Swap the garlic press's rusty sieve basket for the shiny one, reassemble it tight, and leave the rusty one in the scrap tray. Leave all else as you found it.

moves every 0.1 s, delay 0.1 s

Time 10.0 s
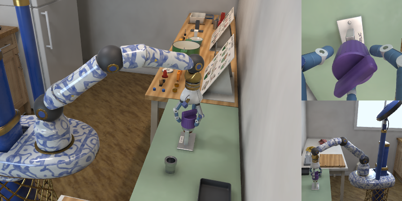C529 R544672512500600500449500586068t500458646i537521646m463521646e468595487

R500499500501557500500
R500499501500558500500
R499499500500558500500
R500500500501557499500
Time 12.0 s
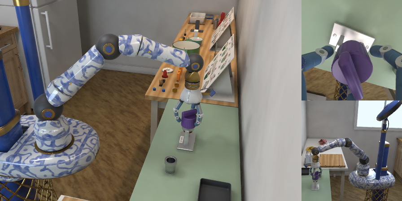C529 R544671512500600500452500412069t500458646i537522647m463522647e465592509

R499500500500528499500t500502501i497498500m503498500
R500500500500516499500t500508501i492495500m508496500
R500500500500508500500t500503500i498499499m502499499
Rt500510497i488493496m513493496
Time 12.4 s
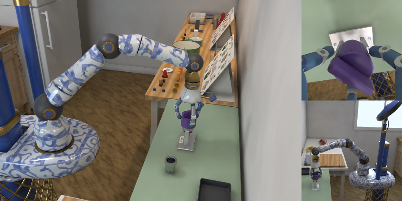C529 R544671512500600500418500443063t500460647i534520647m465520647e464593512

Rt500519494i475486490m525485490
R500499500500500500500t500529488i462479480m537478480
Rt500530487i461478478m539477478
R500499500500496500500m538478478
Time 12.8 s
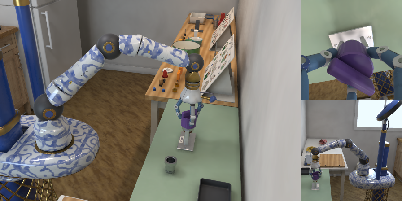C529 R544671512500600500416500445055t500466646i532518646m468518646e464593512

R500499500500477500500i461479478
R500498500500456500500
R500498500500445500500t500528488
R500498500500443500500
